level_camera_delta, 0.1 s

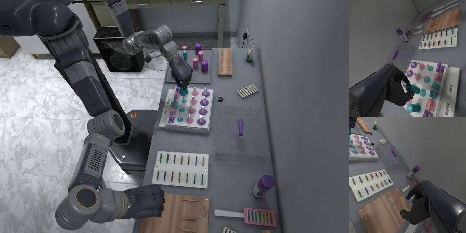R -144 634 139, 0 100 0, 95 0 31, 17, tips 15 24 124, 15 69 126, 6 44 74, -10 40 66, -21 39 60. L -57 729 660, 0 100 0, -64 0 77, 8, tips 15 -30 124, 15 -62 125, 7 -45 63, -10 -43 56, -22 -41 51. Base. Camera 881, -10 82 56, 99 12 0

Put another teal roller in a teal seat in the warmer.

R500500500500500500499t500500500i500500500m500500499r500500500l500500500 L501506500500500500492t502483495i503516494m500500500r500501500l501500501
